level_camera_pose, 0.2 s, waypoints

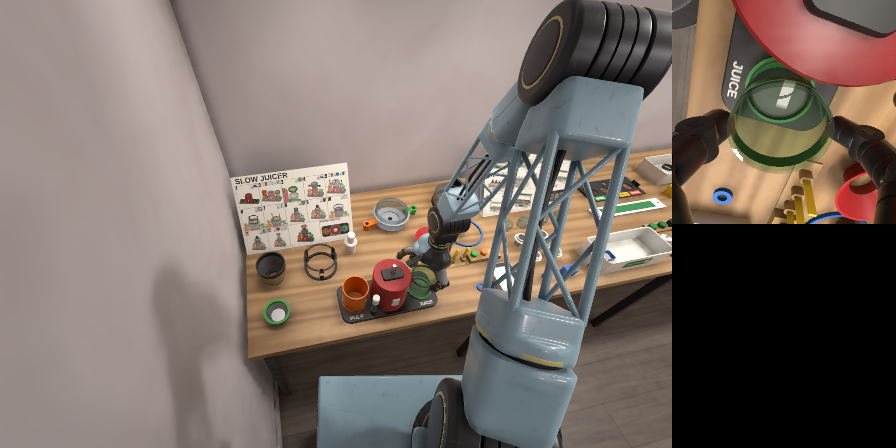R 288 873 531, 0 100 3, -46 -3 89, 76, tips 0 -53 176, 30 95 176, 0 46 178, -30 95 176. Base. Camera 984, 0 76 65, 100 0 0
R572718383500600503454497589076t500500500i500500500m500500500r500500500 B500500500

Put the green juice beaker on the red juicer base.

R572719383500600504455497589061t500508499m500488498
